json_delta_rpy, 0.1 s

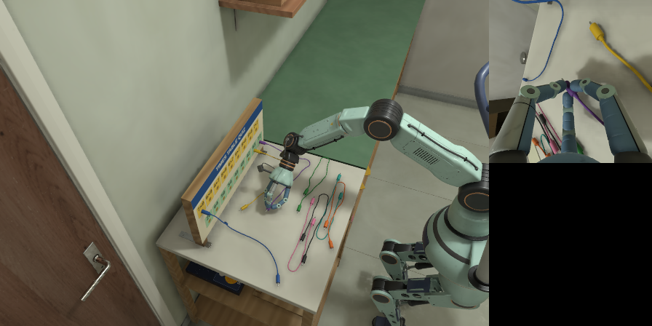R 600 186 38, 10 76 -64, -10 -63 -77, 10, tips 0 -16 146, 11 1 144, -12 2 144. Base. Camera 259 963 1198, 33 -59 -73, -90 -43 -6

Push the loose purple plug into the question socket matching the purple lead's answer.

{"arm": {"position": {"x": 3.0, "y": -7.8, "z": 9.2}, "rotation": {"roll": 0.9, "pitch": 0.7, "yaw": -3.6}, "grip": 0.00}}
